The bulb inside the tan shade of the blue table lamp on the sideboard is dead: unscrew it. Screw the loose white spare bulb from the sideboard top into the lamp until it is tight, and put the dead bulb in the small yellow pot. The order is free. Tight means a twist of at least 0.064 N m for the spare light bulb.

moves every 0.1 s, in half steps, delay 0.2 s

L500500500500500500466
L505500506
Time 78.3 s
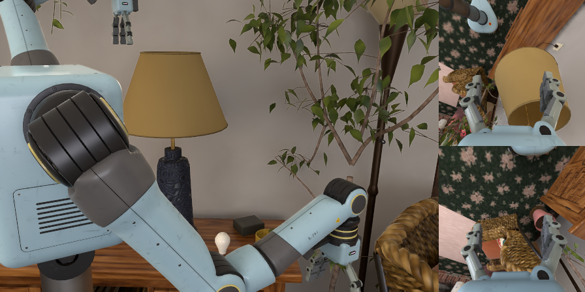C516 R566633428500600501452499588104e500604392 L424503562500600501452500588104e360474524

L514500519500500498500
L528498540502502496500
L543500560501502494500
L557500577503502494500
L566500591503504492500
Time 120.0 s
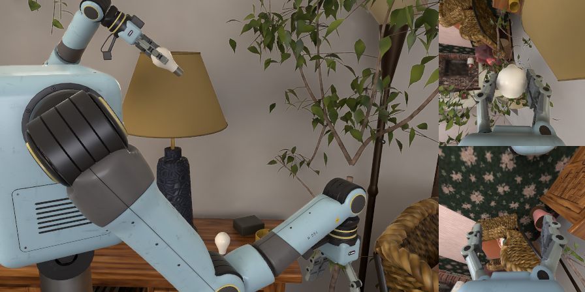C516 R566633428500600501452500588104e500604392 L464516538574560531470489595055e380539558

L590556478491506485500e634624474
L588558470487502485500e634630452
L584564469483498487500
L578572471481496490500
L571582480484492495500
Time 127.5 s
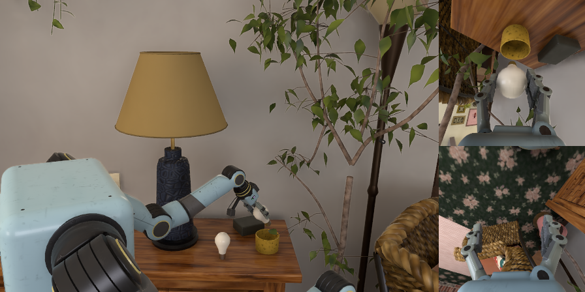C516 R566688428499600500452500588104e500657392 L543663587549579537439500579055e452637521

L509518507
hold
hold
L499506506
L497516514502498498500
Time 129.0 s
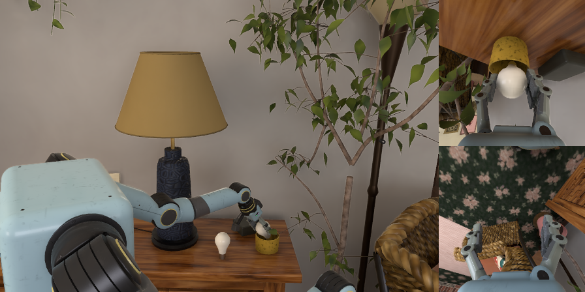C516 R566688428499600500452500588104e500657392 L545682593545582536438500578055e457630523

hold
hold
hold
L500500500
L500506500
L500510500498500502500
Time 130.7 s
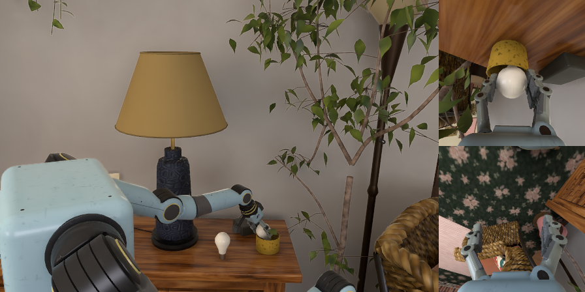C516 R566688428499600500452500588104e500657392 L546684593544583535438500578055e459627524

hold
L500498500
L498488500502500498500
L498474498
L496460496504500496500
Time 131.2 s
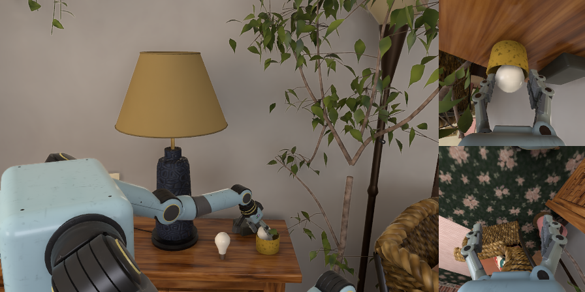C516 R566688428499600500452500588104e500657392 L546684593544583535438500578064e458628523

L496448496505500494500
L492446497505500494500
L490446497
L481460494495498506500
L471476486483496517500
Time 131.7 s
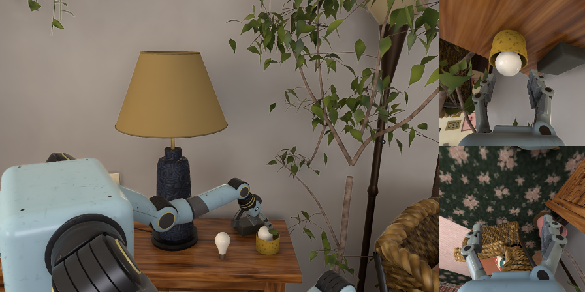C516 R566688428499600500452500588104e500657392 L544673592547579538438500578064e453634522

L462484483478494526500
L456488482474494528500
L446492477475494530500
L431496472473496530500
L413508463474496528500
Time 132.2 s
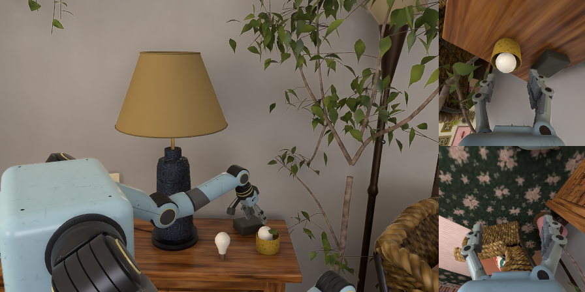C516 R566688428499600500452500588104e500657392 L536667589532591527434501575064e456629525

L398518461478496526500
L398526457480496524500
L406522462482496522500
L429518470485498517500
L452512480489498513500
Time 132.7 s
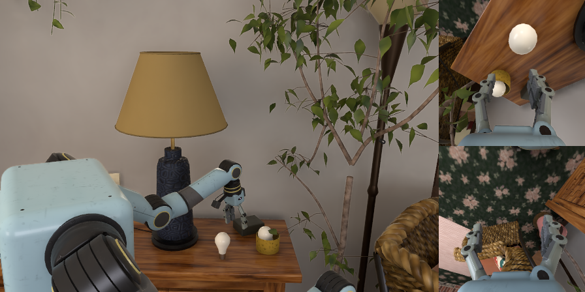C516 R566688428499600500452500588104e500657392 L514670579511599509432500573064e446637527

L475506488
hold
hold
hold
L496508498500500500509
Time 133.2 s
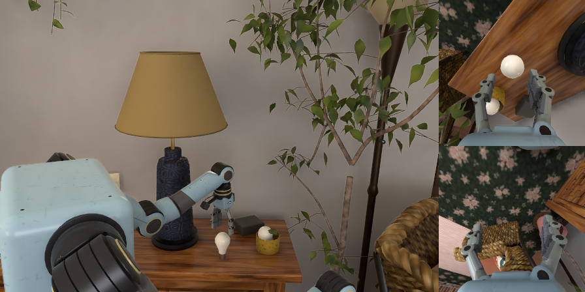C516 R566688428499600500452500588104e500657392 L506672575503600503431500572064e443639527

L492520497
L490534495
L489544493
L491548493
L496546496
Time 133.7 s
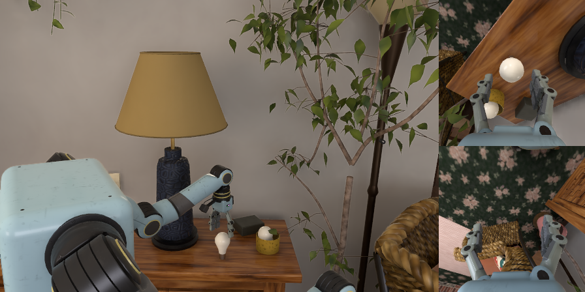C516 R566688428499600500452500588104e500657392 L504677575503600503431500572073e441642526

L498538500
L500528500
L500514498
hold
hold
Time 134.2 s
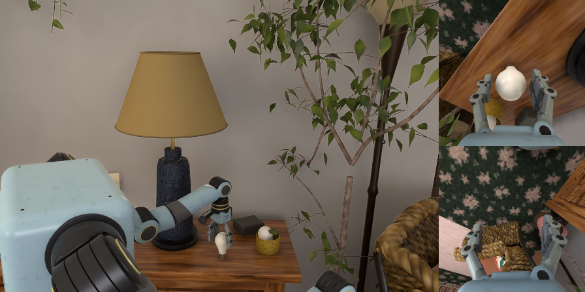C516 R566688428499600500452500588104e500657392 L503687574503600503431500572073e439644524

hold
L504498504
L508498505
hold
L504498500
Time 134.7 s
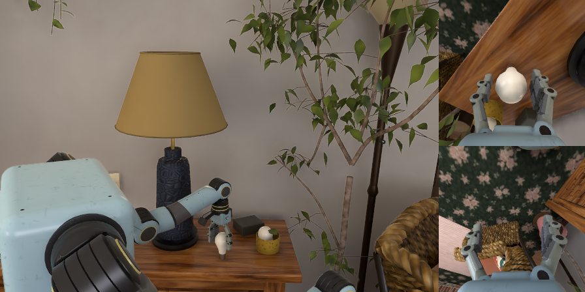C516 R566688428499600500452500588104e500657392 L504687575503600503431500572073e440644524

hold
hold
hold
L498498500500500500476
hold
hold
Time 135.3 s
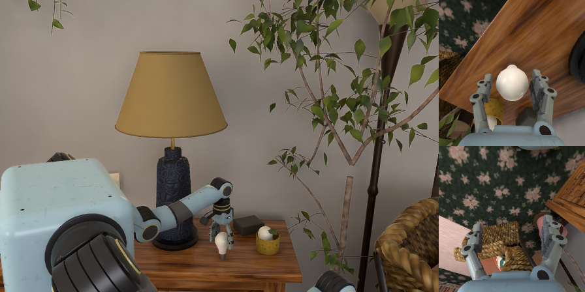C516 R566688428499600500452500588104e500657392 L505687575503600503431500572073e441643524

L500500498
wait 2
L500500500
hold
L500492500
L500478500
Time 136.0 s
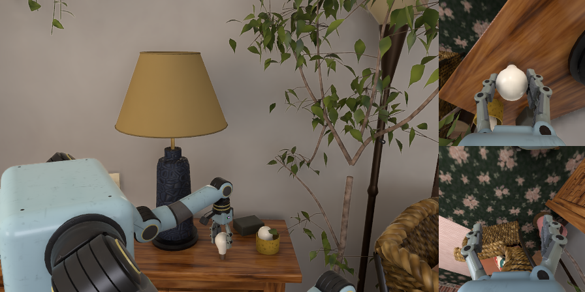C516 R566688428499600500452500588104e500657392 L505687575503600503431500572055e441643524

L500454498502500498500
L501432492502502496500
L502420478507506489500
L507422459513510483500
L507434443518514476500
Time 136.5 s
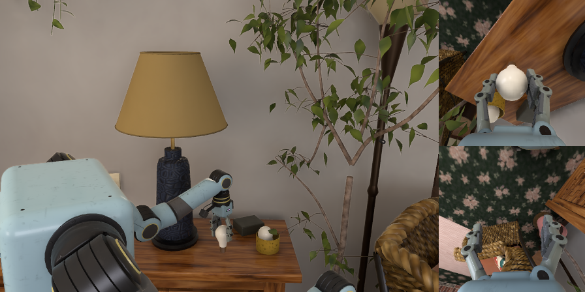C516 R566688428499600500452500588104e500657392 L505675573507600506432501573055e440643525

L508448435520516472500
L510458433520518472500
L510460435520518472500
L510458435522518472500
L510460435521516470500
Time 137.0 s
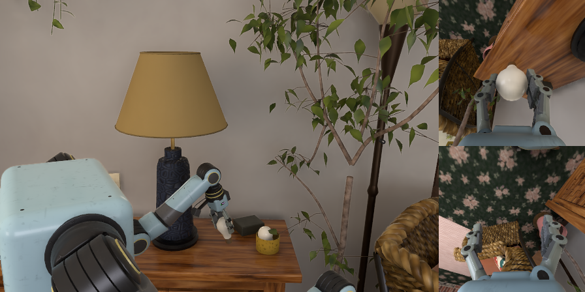C516 R566688428499600500452500588104e500657392 L508661558531593520443501582055e432654516

L511462437520516472500
L509464441518516474500
L508468453516512479500
L505478465511508485500
L504488480505506492500
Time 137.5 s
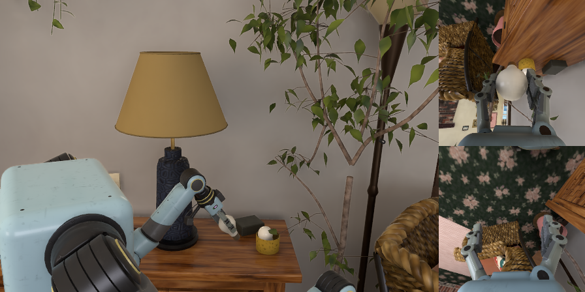C516 R566688428499600500452500588104e500657392 L510652543554579530454497589055e427663502

hold
hold
hold
hold
R500496500 L500496500
R500488500e500490500 L500488500e500490496
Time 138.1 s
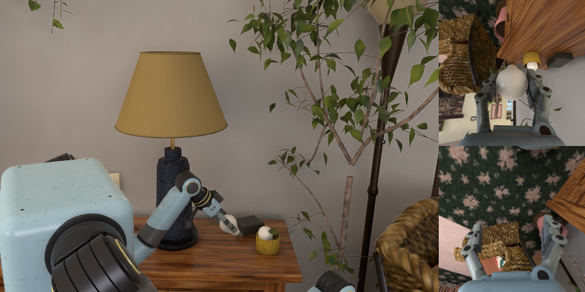C516 R566688428499600500452500588104e500657392 L511651540557576530457497590055e427664499

R500478500e500478500 L498476500e500478496
R500466500e498464500 L498464498e498466496
R498458498e500458500 L498456498e500458496
R500446500e500452500 L500448500e502452498
R500442500e502450500 L500444500e504450502
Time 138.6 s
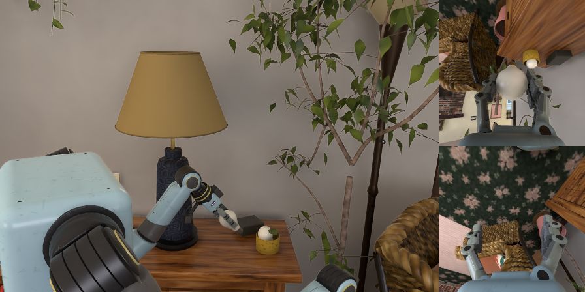C516 R566682428499600500452500588104e500651392 L511644540557576530457497590055e427658499

R500444500e502452502 L500444500e504452500
R498450500e500454500 L500450500e502454498
R500454500e500454500 L500454500e500456498
R500458500e498456498 L498458500e496458496
R500458498e500456498 L498456500e498458496
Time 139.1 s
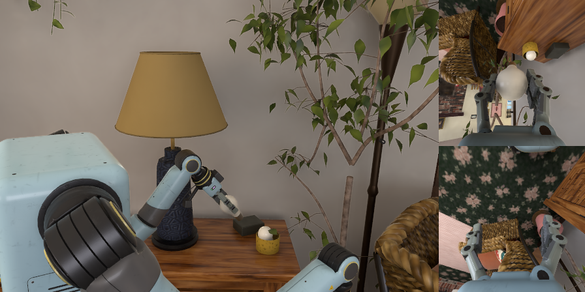C516 R566669428499600500452500588104e500639392 L511631540557576530457497590055e428645499

R498458498e498456498 L498458500e498458496
R498454500e500456500 L500454500e500456496
R500454500e500454500 L500454498e500456496
R500452500e500454500 L500452500e500454498
R500454500e500454500 L498454500e498456498
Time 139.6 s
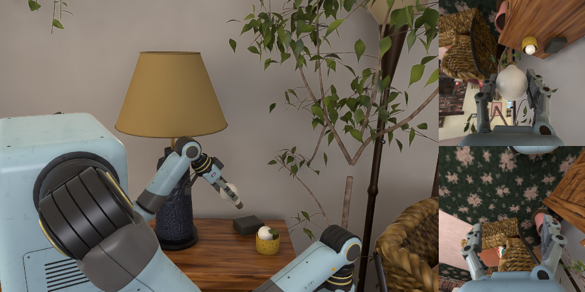C516 R566658428499600500452500588104e500627392 L511620540557576530457497590055e428634499

R498456500e500456500 L498456500e498456498
R498458500e500456500 L498456500e498458496
R500456498e500456500 L500456500e500456496
R500454498e500454500 L500454498e500456496
R500454500e500454500 L500454498e500456496
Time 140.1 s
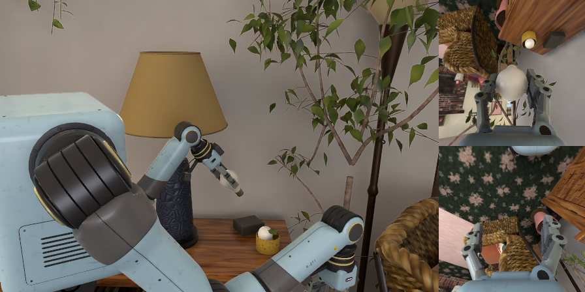C516 R566647428499600500452500588104e500616392 L511609540557576530457497590055e428623499

R498456500e500454500 L500454500e498456498
R498462500e498456498 L498460500e496458496
R500470500e498462498 L498470500e492464495
R500484500e498476498 L498484500e494480495
L500494500
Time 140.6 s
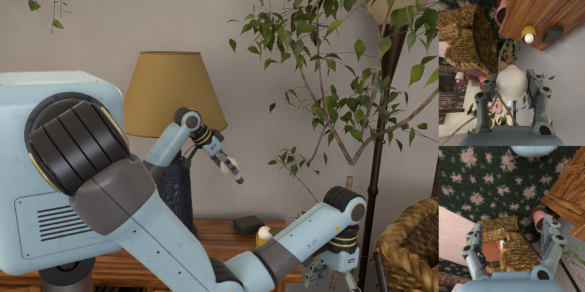C516 R566636428499600500452500588104e500605392 L511599540557576530457497590055e427612498

hold
hold
hold
hold
L498484498502500496500
L498468498501500492500
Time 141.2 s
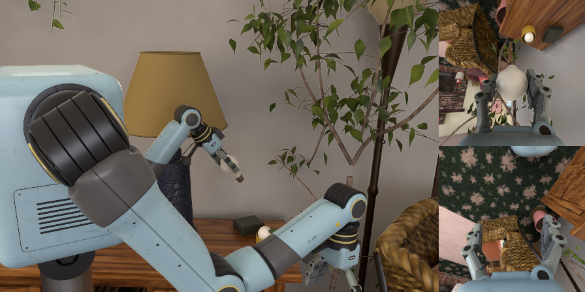C516 R566636428499600500452500588104e500604392 L511598540557576530457497590055e427611498

L496442496499502488500
L495420494499504484500
L495400492498504480500
L493390491498506476500
R500498498 L489384487498506476500
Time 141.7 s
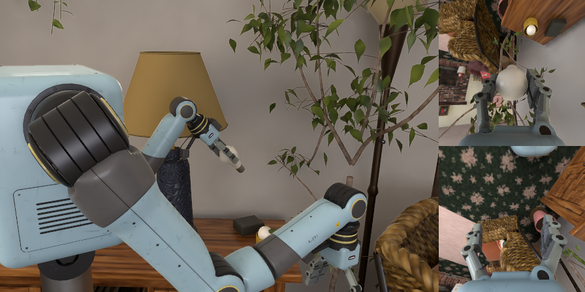C516 R566636428499600500452500588104e500604392 L510586539565570529458501591055e428608506

L483386483500508478500
L478388478500510480500
L472392472500510480500
L461394469501512484500
L451400470503512488500
